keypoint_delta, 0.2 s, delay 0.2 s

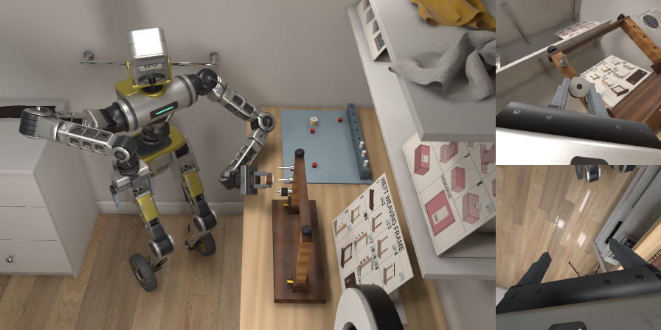R -365 1165 1098, 0 100 0, 79 0 61, 110. L 73 1279 1289, 71 -49 -50, 0 71 -70, 32. Base. Camera 1437, 0 68 73, 100 0 0

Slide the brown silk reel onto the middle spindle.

R500500500 L503491491498492505498506491 B500500500
